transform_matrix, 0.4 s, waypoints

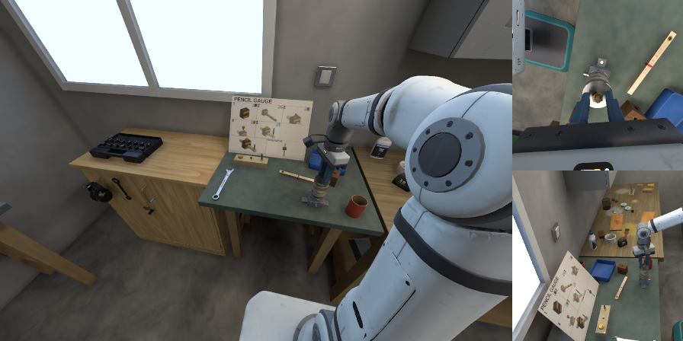R 492 18 147, -1 0 -100, 94 35 -1, 26. Camera 6 167 558, 74 15 -65, 20 -98 0
matrix: -0.349 0.937 -0.007 0.492 0.937 0.349 0.000 0.018 0.003 -0.007 -1.000 0.147; gripper: 0.026

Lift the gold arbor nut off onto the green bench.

matrix: -0.353 0.936 -0.007 0.492 0.936 0.353 0.001 0.018 0.003 -0.006 -1.000 0.147; gripper: 0.002
